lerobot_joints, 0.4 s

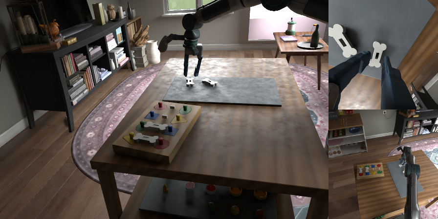R joints 22 64 49 5 60 53, 757 -271 64, 14 3 -99, 97 21 14, 32. Torso joints 153. Base. Camera 483 920 529, 29 -83 -47, -96 -28 -8
{"j1.pos": 21.9, "j2.pos": 63.9, "j3.pos": 49.0, "j4.pos": 5.2, "j5.pos": 60.2, "j6.pos": 53.5, "grip.pos": 36, "t1.pos": 152.9, "forward.pos": 0.0, "left.pos": 0.0, "turn_left.pos": 0.0}

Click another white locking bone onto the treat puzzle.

{"j1.pos": 21.8, "j2.pos": 66.6, "j3.pos": 48.9, "j4.pos": 5.4, "j5.pos": 57.6, "j6.pos": 53.2, "grip.pos": 36, "t1.pos": 152.8, "forward.pos": 0.1, "left.pos": 0.1, "turn_left.pos": 0.0}
